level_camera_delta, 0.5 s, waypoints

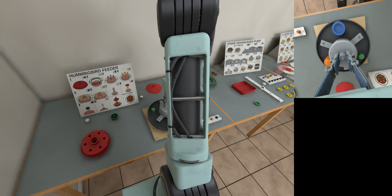R 129 564 517, 0 100 0, -91 0 -41, 23. Base. Camera 727, 0 71 70, 100 0 0

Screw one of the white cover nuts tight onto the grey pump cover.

R500496500500500500510 B500500500
